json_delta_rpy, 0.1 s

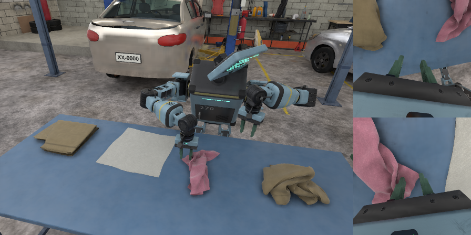R 575 -114 846, -1 0 -100, 1 -100 0, 36. L 487 173 990, -1 0 -100, -47 -88 1, 44. Base. Camera 1420 2 1588, -84 -17 -51, -21 98 2

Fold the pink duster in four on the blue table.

{"right": {"position": {"x": -0.1, "y": 0.0, "z": -1.3}}, "left": {"position": {"x": -0.2, "y": -8.4, "z": -6.5}, "rotation": {"roll": 0.0, "pitch": 0.0, "yaw": 4.2}}}
